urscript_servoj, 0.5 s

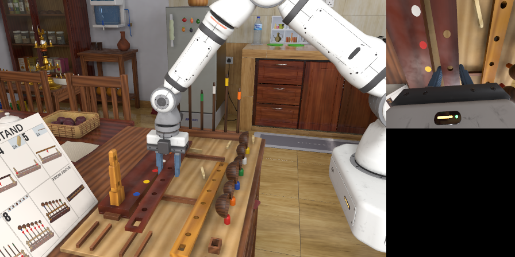R joints 3 46 98 0 36 89, 622 -34 78, 0 0 -100, -100 4 0, 40. Torso joints 553. Base. Camera 393 785 542, 17 -92 -36, -98 -18 -1
servoj([0.0606, 0.7943, 1.7126, -0.0003, 0.6300, 1.5536])
rq_move(163)
set_torso([0.553])
set_base([0.000, 0.000, 0.0000])

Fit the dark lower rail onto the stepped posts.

servoj([0.1897, 0.6653, 1.6390, -0.0083, 0.8360, 1.4607])
rq_move(186)
